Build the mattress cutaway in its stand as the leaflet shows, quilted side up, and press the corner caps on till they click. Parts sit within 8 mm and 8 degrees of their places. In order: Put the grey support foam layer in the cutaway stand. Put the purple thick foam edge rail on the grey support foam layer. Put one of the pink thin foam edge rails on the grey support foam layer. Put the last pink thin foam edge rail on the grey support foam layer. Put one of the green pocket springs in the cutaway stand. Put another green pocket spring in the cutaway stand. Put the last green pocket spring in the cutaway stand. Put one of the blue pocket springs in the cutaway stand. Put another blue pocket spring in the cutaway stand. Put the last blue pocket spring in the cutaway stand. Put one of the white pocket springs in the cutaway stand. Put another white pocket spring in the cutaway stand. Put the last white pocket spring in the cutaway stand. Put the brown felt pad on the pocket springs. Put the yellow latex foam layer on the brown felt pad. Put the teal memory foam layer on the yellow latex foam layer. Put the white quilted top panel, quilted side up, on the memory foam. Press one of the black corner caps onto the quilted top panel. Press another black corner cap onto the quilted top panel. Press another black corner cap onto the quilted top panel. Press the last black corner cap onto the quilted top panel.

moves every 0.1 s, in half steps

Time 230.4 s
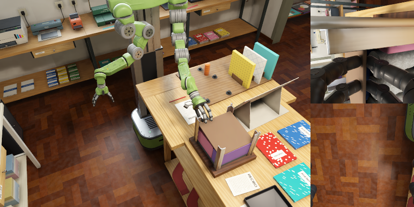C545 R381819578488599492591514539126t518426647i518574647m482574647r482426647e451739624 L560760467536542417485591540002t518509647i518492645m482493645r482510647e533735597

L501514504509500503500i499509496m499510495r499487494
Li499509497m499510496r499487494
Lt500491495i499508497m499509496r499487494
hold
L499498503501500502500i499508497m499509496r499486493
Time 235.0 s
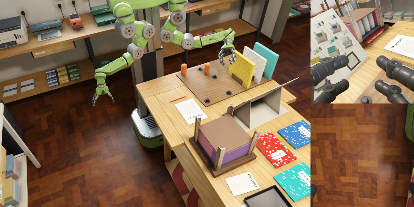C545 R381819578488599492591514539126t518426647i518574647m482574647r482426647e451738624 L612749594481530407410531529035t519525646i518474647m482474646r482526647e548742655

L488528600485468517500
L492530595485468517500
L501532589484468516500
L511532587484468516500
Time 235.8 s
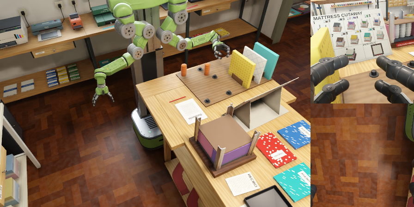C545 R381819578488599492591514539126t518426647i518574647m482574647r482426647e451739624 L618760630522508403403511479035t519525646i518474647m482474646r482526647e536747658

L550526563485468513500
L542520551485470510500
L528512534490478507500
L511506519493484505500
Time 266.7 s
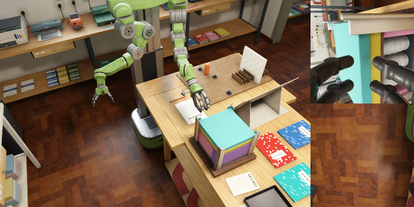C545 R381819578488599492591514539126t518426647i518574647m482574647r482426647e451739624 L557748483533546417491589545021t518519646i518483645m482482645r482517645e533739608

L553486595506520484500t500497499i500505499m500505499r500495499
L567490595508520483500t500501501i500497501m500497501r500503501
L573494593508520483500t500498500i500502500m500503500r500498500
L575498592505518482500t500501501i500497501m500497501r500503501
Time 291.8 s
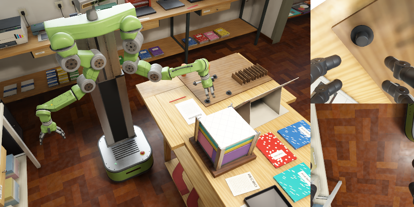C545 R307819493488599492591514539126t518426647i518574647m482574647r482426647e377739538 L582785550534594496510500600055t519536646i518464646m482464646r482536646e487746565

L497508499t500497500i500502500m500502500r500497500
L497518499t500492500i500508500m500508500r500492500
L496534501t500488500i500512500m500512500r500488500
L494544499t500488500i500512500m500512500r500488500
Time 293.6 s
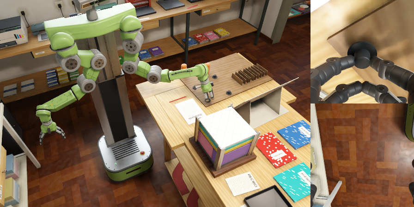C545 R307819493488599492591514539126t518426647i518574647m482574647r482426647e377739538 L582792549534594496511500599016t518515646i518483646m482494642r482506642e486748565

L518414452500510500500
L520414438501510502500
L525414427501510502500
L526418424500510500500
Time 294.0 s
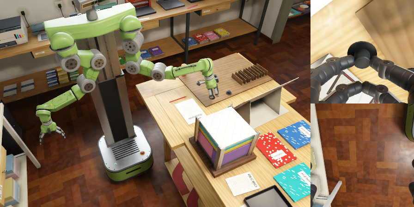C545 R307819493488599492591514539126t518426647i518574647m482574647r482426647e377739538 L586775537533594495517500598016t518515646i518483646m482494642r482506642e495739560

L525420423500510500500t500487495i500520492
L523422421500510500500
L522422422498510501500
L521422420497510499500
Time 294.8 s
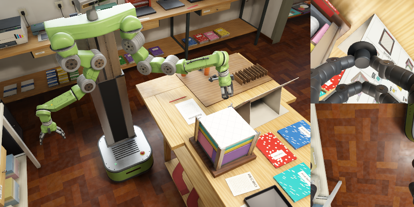C545 R307819493488599492591514539126t518426647i518574647m482574647r482426647e377739538 L596744503531594490531500595016t518515646i518484646m482494642r482506642e513714542

L516436417499510498500
L513446423499508498500
L508464441498506497500
L504478463
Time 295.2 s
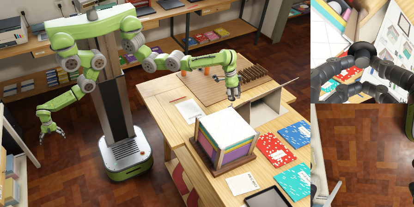C545 R307819492488599492591514539126t518426647i518574647m482574647r482426647e377739538 L600733487531594488536500593016t518515646i518484646m482494642r482506642e518700533

L501490484499502498500
hold
L497498502
hold
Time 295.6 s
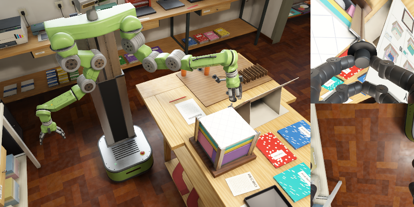C545 R307819493488599492591514539126t518426647i518574647m482574647r482426647e377739538 L600732485531594487537500593016t518515646i518484646m482494642r482506642e519699532

L497500502499500498500
L497508502496500498500
L495518503495500496500
L495524503491500494500
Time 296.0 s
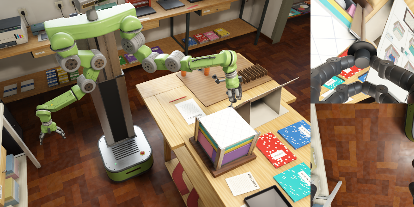C545 R307819492488599492591514539126t518426647i518574647m482574647r482426647e377739538 L600734485533593486537501593016t518515646i518484646m482494642r482506642e518702532

L493530505491500494500
L495526503
L497520502499500498500
L498516501
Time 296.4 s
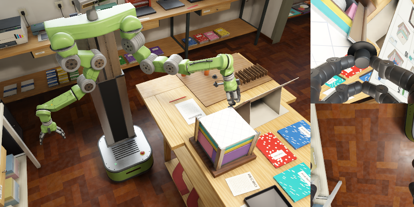C545 R307819493488599492591514539126t518426647i518574647m482574647r482426647e377739538 L600740486535592482537504593016t518515646i518484646m482494642r482506642e516709534

L496516501
L497516502
L498516501
L498520501
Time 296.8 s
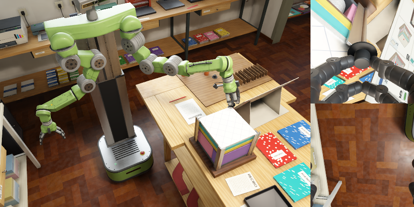C545 R307819493488599492591514539126t518426647i518574647m482574647r482426647e377739538 L600742486536592482537504593015t518515646i518483646m482494642r482506642e515711535

L498522501
L498522501
hold
L498512501
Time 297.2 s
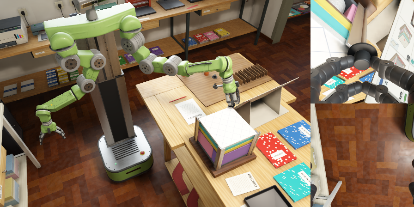C545 R307819493488599492591514539126t518426647i518574647m482574647r482426647e377739538 L600743486536591482537504593016t518515646i518483646m482494642r482506642e515711535

L498504501
L498496501
L498492501
L498492501
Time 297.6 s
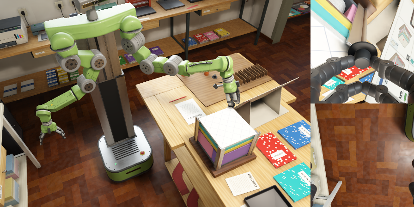C545 R307819492488599492591514539126t518426647i518574647m482574647r482426647e377739538 L600742485535592482537504593016t518515646i518484646m482494642r482506642e515710534

L497492502
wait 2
Lt500490496i499515494m500506497r500494497
Lt500497499i500505498m500502499r500498499
Lt500501500i500499500m500499500r500501500
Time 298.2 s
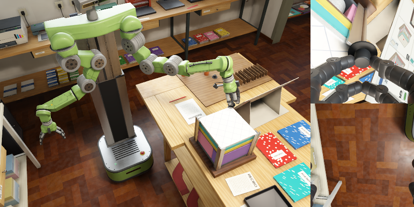C545 R307819493488599492591514539126t518426647i518574647m482574647r482426647e377739538 L600742485535592482537504593017t518516646i518483647m482494642r482506642e515710535

Lt500501500i500499500m500499500r500501500
Lt500502500i500499500m500498500r500502500
Lt500502500i500498500m500498500r500502500
Lt500505500i500495500m500492501r500508501
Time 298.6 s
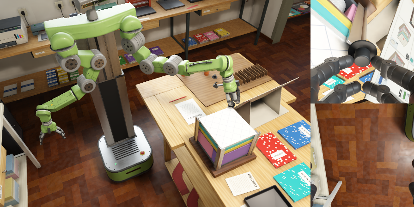C545 R307819493488599492591514539126t518426647i518574647m482574647r482426647e377739538 L600742486535592482537504593022t518519647i518480647m482491643r482509643e515710535

Lt500511500i500489500m500484503r500516503
Lt500515500i500485500m500478503r500522503
Lt500513500i500488500m500480503r500520503
Lr500513501
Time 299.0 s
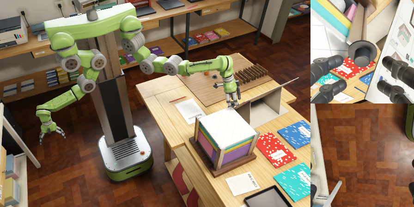C545 R307819493488599492591514539126t518426647i518574647m482574647r482426647e377739538 L600742486535592482537504593052t518534647i518466647m482469646r482531646e515710535

hold
Lm500497500r500503500
Li500499500
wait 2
L498496501
L498484501e503498498
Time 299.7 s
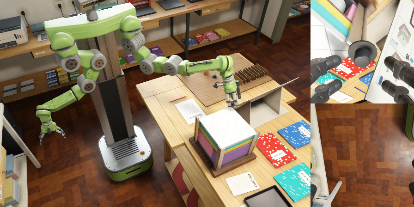C545 R307819493488599492591514539126t518426647i518574647m482574647r482426647e377739538 L600742486535592482537504593056t518536647i518464647m482464647r482536646e515710535

L497472502
L496466508500502500500
L495466518501504502500
L492474542503508505500
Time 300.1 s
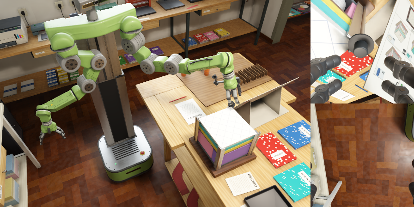C545 R307819492488599492591514539126t518426647i518574647m482574647r482426647e377740538 L600736487535592482539504592056t518536647i518464647m482464647r482536646e516707535

L490486567505510507500
L490498592506512508500
L490506606506512508500
L490512613506512508500
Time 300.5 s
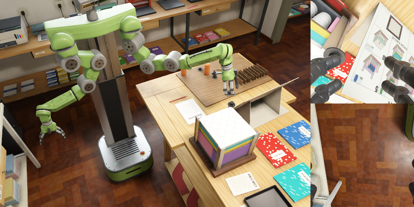C545 R307819493488599492591514539126t518426647i518574647m482574647r482426647e377740538 L598735504529594482545503589056t518536647i518464647m482464647r482536646e516708544

L490516613506510508500
L489518612507510507500
L489520612507510507500
L489522612507510507500
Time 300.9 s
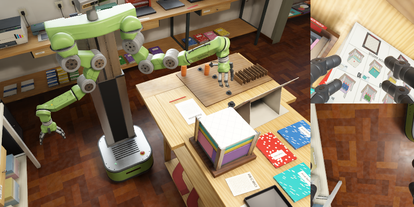C545 R307819493488599492591514539126t518426647i518574647m482574647r482426647e377740538 L596738524524596484551502586056t518536647i518464647m482464647r482536646e514712555

L488522610506508505500
Re500498500 L486522611506508505500e496518547
L486520611506508505500e496514547
L486522611507510507500e496510547
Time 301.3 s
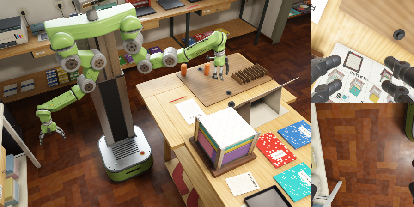C545 R307819493488599492591514539126t518426647i518574647m482574647r482426647e377739538 L594744549519597487557500582056t518536647i518464647m482464647r482536646e512715565

L485522609507510507500e496510547
Re500500500 L484522608506508505500e498514543
L482522609506508505500
L482522609506508505500
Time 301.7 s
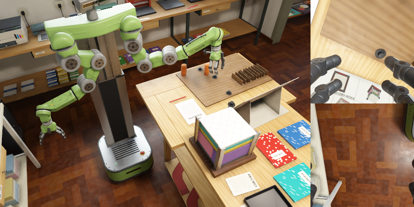C545 R307819493488599492591514539126t518426647i518574647m482574647r482426647e377739538 L591749572514598489562500578056t518536647i518464647m482464647r482536646e511717574

L482524609505508504500
L481524607505508504500
L481524607506508505500e497504541
L480526606506508505500e498502540
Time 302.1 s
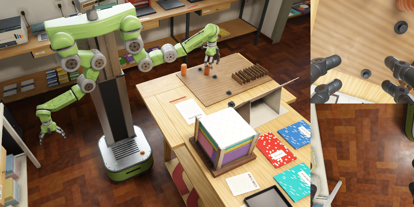C545 R307819493488599492591514539126t518426647i518574647m482574647r482426647e376739538 L587754594510599492567500574056t518536647i518464647m482464647r482536646e511719583

L480528606507508503500e501508543
Re501502502 L477532605507508503500e501520543
L479532604505508504500
L481536603506508505500
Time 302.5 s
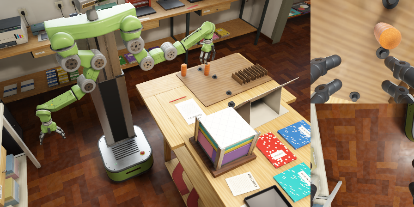C545 R307819493488599492591514539126t518426647i518574647m482574647r482426647e377739538 L583761616506600494572499570056t518536647i518464647m482464647r482536646e511721592

L481544600506508505500
L484554593507508503500
L487564584507508503500
L496576561507506503500
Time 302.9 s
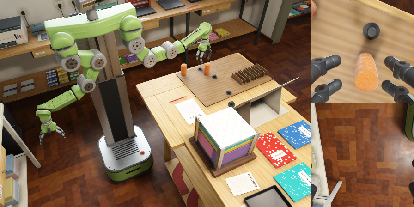C545 R307819493488599492591514539126t518426647i518574647m482574647r482426647e376739538 L580772636502600497576500565056t518536647i518464647m482464647r482536646e512726601

L503578539505504504500
L504564517504504502500
L503540505
L501518497503500498500
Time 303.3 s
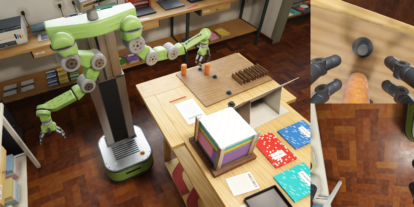C545 R307819493488599492591514539126t518426647i518574647m482574647r482426647e376739538 L580785642499600499577501563056t518536647i518464647m482464647r482536646e514730604

L501504497
hold
hold
hold
hold
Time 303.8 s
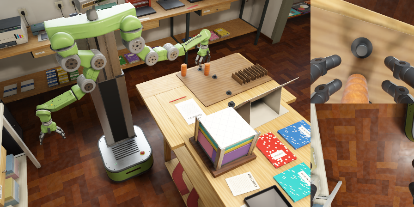C545 R307819493488599492591514539126t518426647i518574647m482574647r482426647e376739538 L581786641500600500577500563056t518536647i518464647m482464647r482536646e514731603

L498498497
hold
L498498497
hold
hold
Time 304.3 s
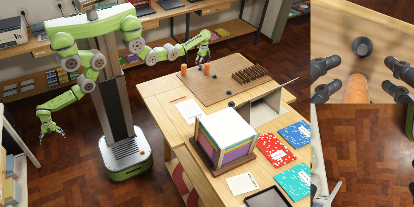C545 R307819493488599492591514539126t518426647i518574647m482574647r482426647e376739538 L581786641500600500577500563056t518536647i518464647m482464647r482536646e514731603

hold
L497506499t500494500i500506500m500506500r500495500
L497518499t500489500i500511500m500511500r500489500
L497534499t500488500i500512500m500512500r500488500
L497544499t500488500i500512500m500512500r500488500
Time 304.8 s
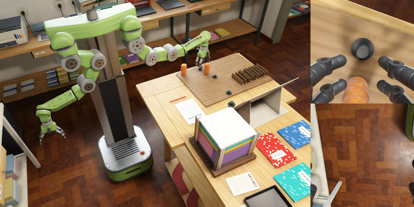C545 R307819493488599492591514539126t518426647i518574647m482574647r482426647e376739538 L581790641500600500577500563037t518526647i518473647m482473647r482527647e514732603

L497544499t500488500i500513500m500512500r500488500
L497536499500500500500t500497500i500502500m500503500r500497500
L497524499t500495498i500508497m500508497r500492497
L497518499t500497500i500503500m500503500r500498500
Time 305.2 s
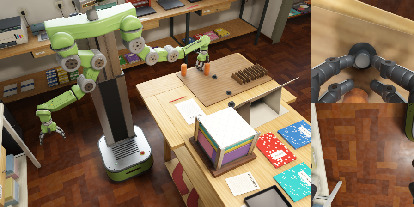C545 R307819493488599492591514539126t518426647i518574647m482574647r482426647e376739538 L580798641500600499577501564019t518517646i518482646m482482646r482518646e514734603

Lt500501500i500499500m500504500r500497500
Lt500501500m500502501r500498501
Lt500495498i500506498m500503499r500497499
L499500498t500489497i500514496m500510496r500490496
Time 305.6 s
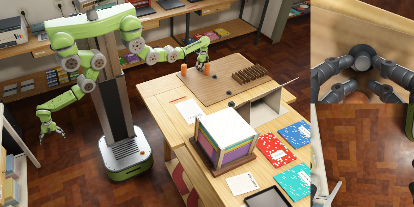C545 R307819493488599492591514539126t518426647i518574647m482574647r482426647e376739538 L580799641500600500577500564019t518517646i518482646m482487646r482514646e513735603

L499498498t500485495i500521492m500516492r500484493
Lm500514493
Lt500485494i500522491r500490495
Lm500509496r500491496
L499496498t500486494i500521491
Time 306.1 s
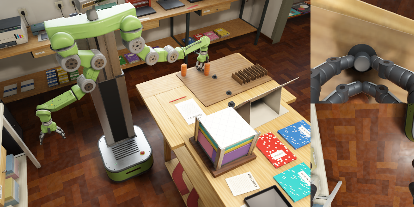C545 R307819493488599492591514539126t518426647i518574647m482574647r482426647e376739538 L580799641500600500577500564016t518515646i518483646m482494642r482506643e513735603

L499486498
L496470498
L483446497501496502500
L471426493502494503500
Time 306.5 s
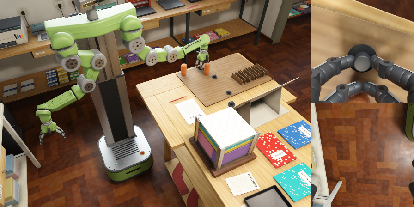C545 R307819493488599492591514539126t518426647i518574647m482574647r482426647e376739538 L580794641500600500577500564016t518515646i518483646m482494643r482506643e513734602

L455416480501492504500
L447418461499490506500
L452430436498490508500
L467442416498492508500
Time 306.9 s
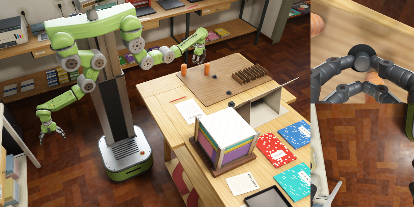C545 R307819493488599492591514539126t518426647i518574647m482574647r482426647e376739538 L570778634498600501572501569016t518515646i518483646m482494643r482506643e506732597

L483454400498494508500
L494464392498496508500
L499470389498496508500
L502474390497496507500
